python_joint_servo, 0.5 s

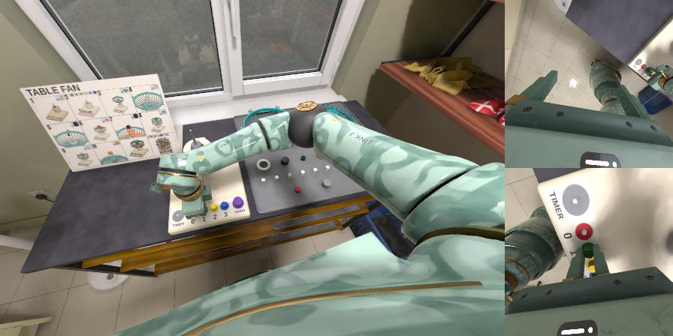R joints 82 1 -101 91 -135 95 -20, 385 63 50, 0 0 -100, 100 -10 0, 17. L joints 31 126 -8 121 162 -106 70, 304 417 387, 0 0 -100, 28 -96 0, 110. Torso joints 311. Base. Head -18 55. Camera 144 -23 556, 55 -18 -82, -32 -95 0
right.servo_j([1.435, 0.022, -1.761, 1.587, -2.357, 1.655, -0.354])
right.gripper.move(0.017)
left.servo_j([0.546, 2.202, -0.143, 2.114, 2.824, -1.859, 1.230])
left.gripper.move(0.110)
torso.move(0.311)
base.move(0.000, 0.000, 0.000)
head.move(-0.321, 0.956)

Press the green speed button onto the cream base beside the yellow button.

right.servo_j([1.440, 0.022, -1.758, 1.591, -2.360, 1.654, -0.349])
right.gripper.move(0.032)
left.servo_j([0.545, 2.201, -0.143, 2.115, 2.823, -1.858, 1.231])
